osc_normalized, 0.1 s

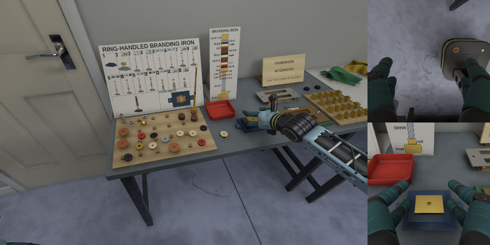R 572 -407 833, 85 1 -53, 1 -100 0, 61, tips 19 -39 131, 19 39 131, -19 39 131, -19 -39 131. L 251 369 789, 0 0 -100, 0 -100 0, 112, tips 19 66 131, 19 -66 131, -19 -66 131, -19 66 131. Base. Head -12 45. Camera 131 -17 1301, 69 -15 -71, -21 -98 0

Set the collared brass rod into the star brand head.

[0.000, 0.000, 0.039, 0.000, 0.000, 0.000, -0.11, 0.000, 0.000, 0.000, 0.000, 0.000, 0.000, 0.000, 0.000, 0.000, 0.000, 0.000, 0.000, 0.000, 0.000, 0.000, 0.000, 0.000, 0.000, -1.00, 0.000, 0.000, 0.000, 0.000, 0.000, 0.000, 0.000, 0.000, 0.000, 0.000, 0.000, 0.000, 0.000, 0.000, 0.000, 0.000, 0.000]
